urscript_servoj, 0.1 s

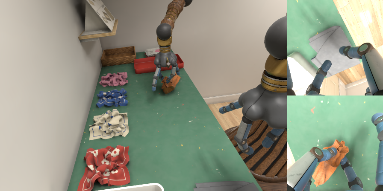R joints 36 69 -107 97 67 -77 114, 635 -99 116, 0 0 -100, 68 -74 0, 1, tips 0 -6 178, 116 0 177, 4 16 177, -116 0 177. L joints 94 65 -93 113 66 -97 33, 502 555 239, 0 0 -100, -97 -24 0, 35, tips 0 27 179, 146 0 157, 0 -27 179, -146 0 158. Torso joints 479. Base. Camera 788 893 644, -1 -85 -52, -99 7 -10
servoj([0.6264, 1.2094, -1.8590, 1.6923, 1.1669, -1.3477, 1.9943]) # right
rq_move(253) # right
set_thumb([0.000, -0.006, 0.178]) # right
set_index([0.116, 0.000, 0.177]) # right
set_middle([0.004, 0.016, 0.177]) # right
set_ring([-0.116, 0.000, 0.177]) # right
servoj([1.6356, 1.1380, -1.6156, 1.9760, 1.1512, -1.6962, 0.5686]) # left
rq_move(210) # left
set_thumb([0.000, 0.027, 0.179]) # left
set_index([0.146, 0.000, 0.157]) # left
set_middle([0.000, -0.027, 0.179]) # left
set_ring([-0.146, 0.000, 0.158]) # left
set_torso([0.479])
set_base([0.000, 0.000, 0.0000])

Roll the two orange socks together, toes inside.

servoj([0.5913, 1.2039, -1.8687, 1.6630, 1.1615, -1.3283, 1.8988]) # right
rq_move(255) # right
set_thumb([0.000, 0.013, 0.165]) # right
set_index([0.115, 0.000, 0.177]) # right
set_middle([0.000, -0.010, 0.160]) # right
rq_move(209) # left
set_index([0.146, 0.000, 0.158]) # left
